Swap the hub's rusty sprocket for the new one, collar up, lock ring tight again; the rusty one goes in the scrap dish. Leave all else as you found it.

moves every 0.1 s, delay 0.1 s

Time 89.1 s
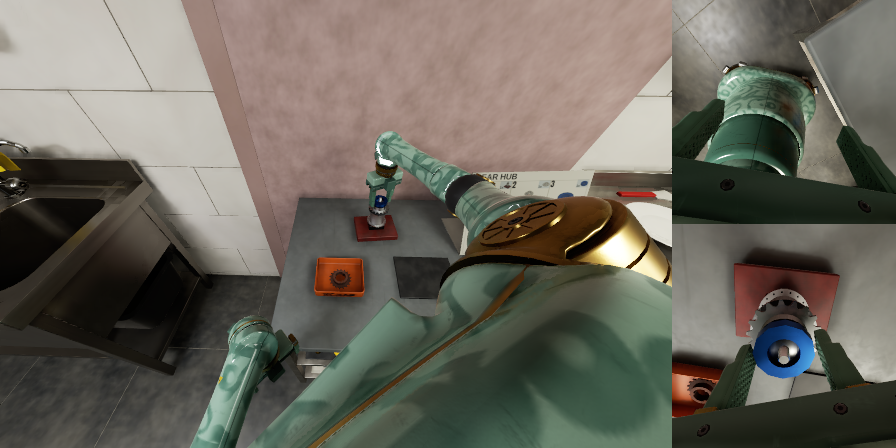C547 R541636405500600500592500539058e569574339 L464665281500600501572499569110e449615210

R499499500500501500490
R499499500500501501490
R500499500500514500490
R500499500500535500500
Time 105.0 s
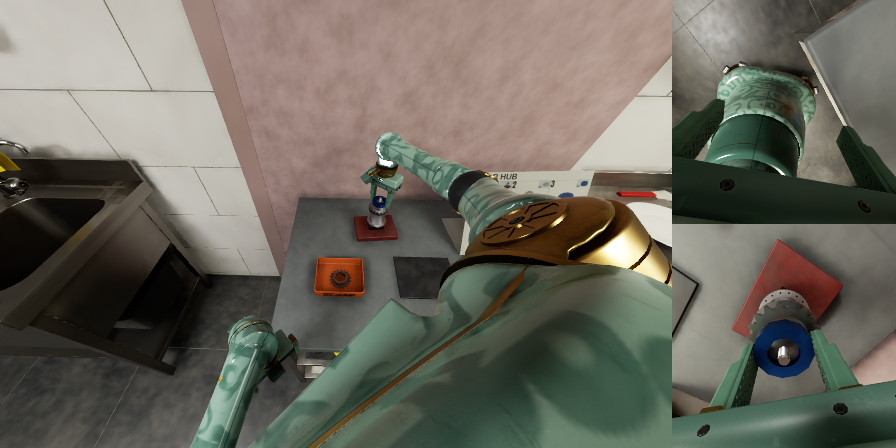C547 R541637405500600500425500566052e570573339 L464665281500600501572499569110e449615210

R500500499500517500500
R500500499500513500500
R500500499500510500500
R500500499500507500500
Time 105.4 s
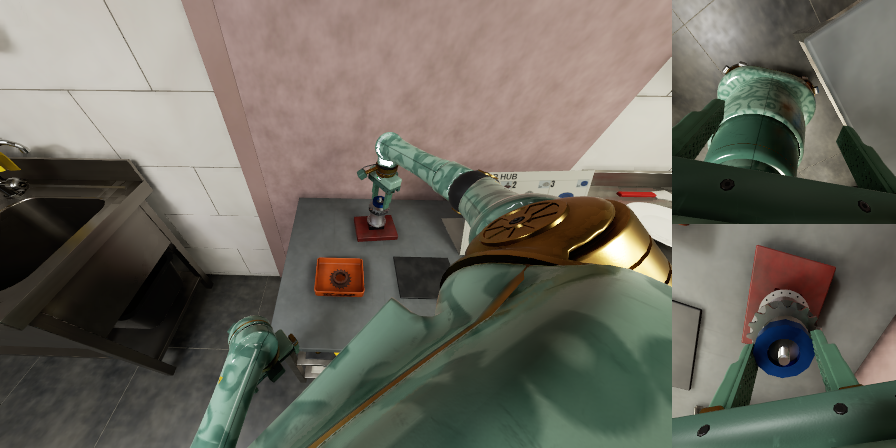C547 R541637405500600500448500585051e570572339 L464665281500600501572499569110e449615210

R500500499500505500500
hold
hold
R500500499499502500516
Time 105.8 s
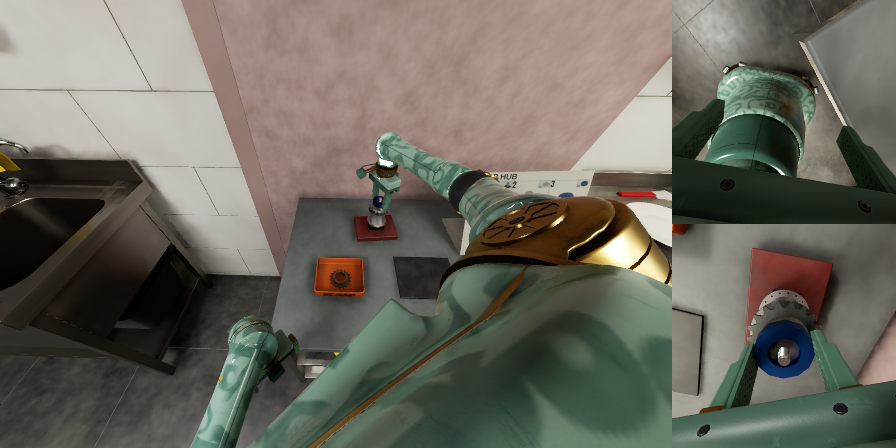C547 R541637405500600500455500589052e571572339 L464665281500600501572499569110e449615210

hold
hold
hold
R500497500
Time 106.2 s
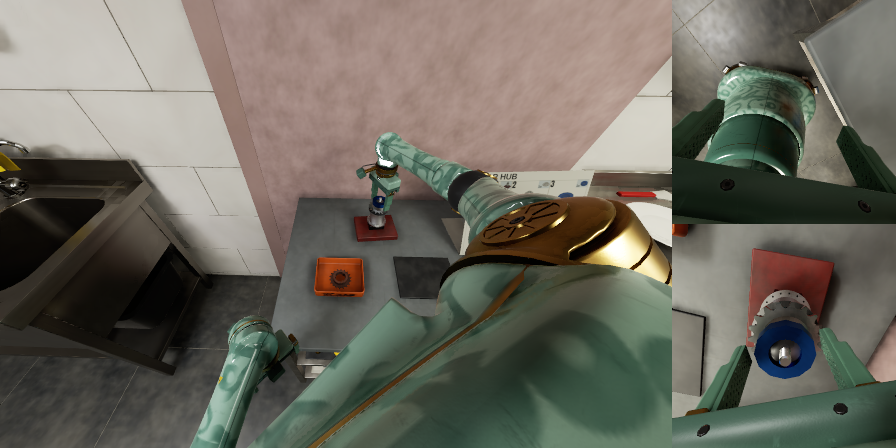C547 R541637405500600499456501590068e570573339 L464665281500600501572499569110e449615210

R500490500
R500481499501500500540
R500470495500497500540
R501463489500491500525
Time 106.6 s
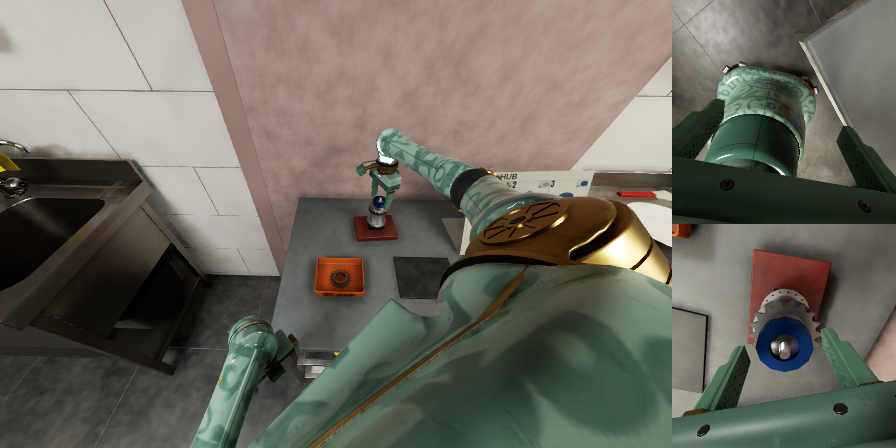C547 R541634405500600500456500590070e572571339 L464665281500600501572499569110e449615210

R502462477500482500500
R502466463499473500500
R502471455499467500500
R502477453499466500500
